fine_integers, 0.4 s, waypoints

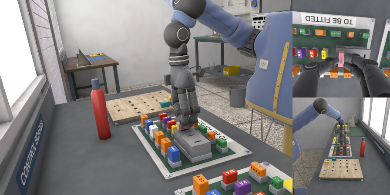R 680 214 1033, 0 4 -100, -5 100 4, 11, tips 0 -17 175, 15 16 178, -15 16 177. Base. Camera 932 838 1330, -21 -93 -30, -96 25 -11
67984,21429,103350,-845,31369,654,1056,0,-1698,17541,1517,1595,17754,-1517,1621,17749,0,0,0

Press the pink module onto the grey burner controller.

67956,21381,101668,-849,31378,632,0,0,813,16265,1517,-409,16841,-1517,-377,16935,0,-3,-1
